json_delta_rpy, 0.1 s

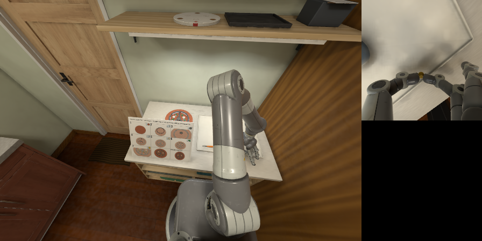R 442 -232 896, -9 -8 -99, -71 -69 12, 6, tips 0 -17 158, 30 102 173, 0 13 161, -30 109 170. Base. Camera 16 163 1703, 63 6 -77, 10 -100 0

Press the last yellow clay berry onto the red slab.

{"arm": {"position": {"x": 11.5, "y": 17.0, "z": 5.1}, "rotation": {"roll": 0.0, "pitch": -0.3, "yaw": -0.4}, "grip": 0.00}}
